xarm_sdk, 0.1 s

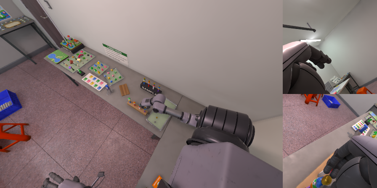R 346 -346 163, -1 -2 -100, 95 30 -1, 21, tips 15 29 124, 22 65 125, 5 65 126, -11 40 66, -27 37 60. L 443 257 383, 75 26 -61, -59 -17 -79, 96, tips 15 12 123, 26 -105 124, 5 -106 125, -16 -106 122, -40 -102 103. Base. Camera 197 -56 983, 28 -42 -87, -83 -55 0
right.set_servo_cartesian([346.1, -346.3, 163.4, -179.2, 0.7, 107.4])
right.set_gripper_position(185)
right.move_thumb(14.9, 28.8, 124.4)
right.move_index(22.0, 64.5, 125.1)
right.move_middle(5.0, 64.8, 125.5)
right.move_ring(-11.3, 40.1, 65.8)
right.move_little(-27.0, 37.3, 59.5)
left.set_servo_cartesian([442.8, 257.4, 383.5, -127.6, 1.7, -72.1])
left.set_gripper_position(850)
left.move_thumb(15.0, 12.0, 123.1)
left.move_index(25.9, -105.4, 124.4)
left.move_middle(5.0, -106.2, 125.3)
left.move_ring(-16.1, -106.3, 121.7)
left.move_little(-39.7, -102.0, 103.2)
base.move(0.0, 0.0, 0.0)

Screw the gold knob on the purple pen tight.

right.set_servo_cartesian([346.3, -346.1, 164.5, -179.6, 0.2, 135.4])
right.set_gripper_position(184)
right.move_index(22.1, 64.5, 125.1)
right.move_middle(5.0, 64.7, 125.5)
right.move_ring(-11.5, 40.4, 65.6)
right.move_little(-27.2, 37.2, 59.0)
left.set_servo_cartesian([443.1, 257.4, 383.8, -127.5, 1.7, -72.0])
base.move(0.1, 0.0, 0.0)
